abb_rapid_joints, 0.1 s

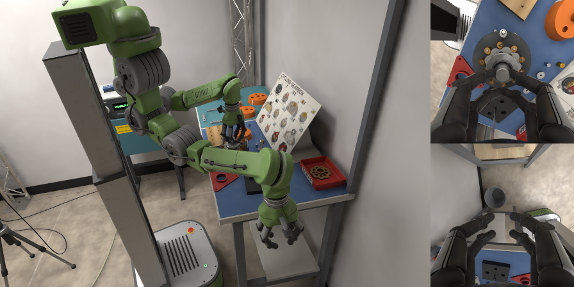R joints 64 -18 79 46 138 130 -96, 286 -576 131, 10 -2 -99, -97 24 -10, 25, tips 18 -20 146, 18 21 147, -18 21 147, -18 -20 147. L joints -39 -14 66 59 124 142 1, 400 -65 119, 0 0 -100, 96 29 0, 18, tips 18 17 146, 18 -17 146, -18 -6 142, -18 6 142. Torso joints 773. Base. Camera 9 -951 759, 27 79 -56, 92 -38 -11
T_ROB_R: MoveAbsJ [64.3,-18.4,79.0,46.2,138.0,129.9,-96.0], vmax, fine, tool0;
T_ROB_R: g_MoveTo 25.0;
T_ROB_R: Set_thumb [18.3,-20.3,146.4];
T_ROB_R: Set_index [18.4,20.7,146.6];
T_ROB_R: Set_middle [-18.4,20.6,146.6];
T_ROB_R: Set_ring [-18.4,-20.4,146.7];
T_ROB_L: MoveAbsJ [-39.3,-14.3,65.5,58.9,124.4,142.1,0.5], vmax, fine, tool0;
T_ROB_L: g_MoveTo 18.4;
T_ROB_L: Set_thumb [18.5,17.1,146.4];
T_ROB_L: Set_index [18.4,-17.3,146.0];
T_ROB_L: Set_middle [-18.4,-6.0,142.3];
T_ROB_L: Set_ring [-18.4,5.6,142.4];
Set_torso [773.2];
Set_base [0.0,0.0,0.0];

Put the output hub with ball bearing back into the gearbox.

T_ROB_R: Set_index [18.4,20.6,146.6];
T_ROB_R: Set_ring [-18.4,-20.4,146.5];
T_ROB_L: MoveAbsJ [-39.4,-14.2,65.4,58.9,124.4,142.1,0.6], vmax, fine, tool0;
T_ROB_L: g_MoveTo 0.0;
T_ROB_L: Set_thumb [18.5,10.6,143.9];
T_ROB_L: Set_index [18.4,-8.3,143.0];
T_ROB_L: Set_middle [-18.4,-2.0,140.3];
T_ROB_L: Set_ring [-18.4,1.6,140.4];
